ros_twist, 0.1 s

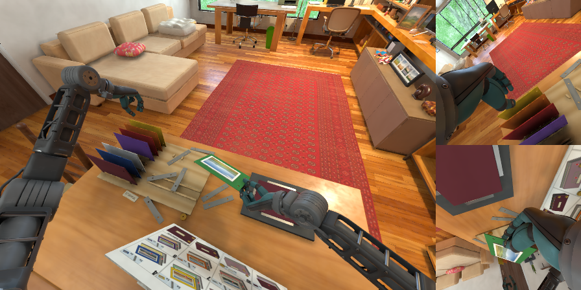R 536 43 136, 62 78 -11, -51 28 -82, 0, tips 15 39 124, 23 50 125, 6 52 125, -10 42 56. L 643 563 239, 4 1 -100, -99 11 -4, 20, tips 15 -29 124, 24 -64 126, 6 -64 125, -10 -41 66. Base. Camera 233 29 668, 62 24 -75, 36 -93 0

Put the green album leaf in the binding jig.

right_twist: {linear: {x: 0.043, y: -0.222, z: -0.005}, angular: {x: -0.37, y: -0.56, z: 0.22}}
right_gripper: {position: 0.000}
right_thumb: {thumb_x: 0.000, thumb_y: 0.000, thumb_z: 0.000}
right_index: {index_x: 0.000, index_y: 0.000, index_z: 0.000}
right_middle: {middle_x: 0.000, middle_y: 0.000, middle_z: 0.000}
right_ring: {ring_x: 0.000, ring_y: 0.000, ring_z: 0.000}
left_twist: {linear: {x: 0.058, y: 0.090, z: -0.115}, angular: {x: -0.08, y: 0.23, z: 0.30}}
left_gripper: {position: 0.020}
left_thumb: {thumb_x: 0.000, thumb_y: 0.000, thumb_z: 0.000}
left_index: {index_x: 0.000, index_y: 0.000, index_z: 0.000}
left_middle: {middle_x: 0.000, middle_y: 0.000, middle_z: 0.000}
left_ring: {ring_x: 0.000, ring_y: 0.000, ring_z: 0.000}
cmd_vel: {linear: {x: 0.000, y: 0.000}, angular: {z: 0.00}}
